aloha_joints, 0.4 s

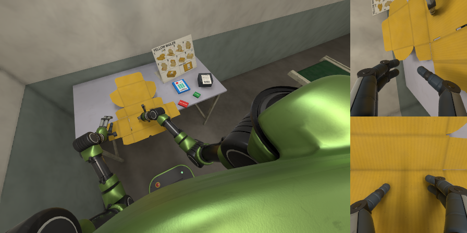R joints -18 7 88 33 -53 79, 627 -20 22, 66 -2 -75, 5 -100 7, 76, tips 0 -48 145, 12 42 147, -12 47 146. L joints 9 -5 118 12 -86 -33, 582 209 150, 86 -37 -36, -29 22 -93, 36, tips 0 27 144, 12 -27 146, -12 -27 146. Torso joints 612. Base. Camera 90 -26 821, 45 -21 -87, -42 -91 0
[0.160, -0.087, 2.057, 0.211, -1.501, -0.583, 0.29, 0.000, 0.027, 0.144, 0.012, -0.027, 0.146, -0.012, -0.027, 0.146, -0.323, 0.117, 1.529, 0.582, -0.930, 1.371, 0.60, 0.000, -0.048, 0.145, 0.012, 0.042, 0.147, -0.012, 0.047, 0.146, 0.612, 0.000, 0.000, 0.000]

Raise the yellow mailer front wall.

[-0.081, -0.429, 2.246, 0.074, -1.383, -0.170, 0.32, 0.000, 0.029, 0.146, 0.012, -0.028, 0.147, -0.012, -0.029, 0.147, -0.288, 0.198, 1.454, 0.598, -1.109, 1.420, 0.58, 0.000, -0.046, 0.145, 0.012, 0.045, 0.147, -0.012, 0.045, 0.147, 0.611, 0.000, 0.000, 0.000]
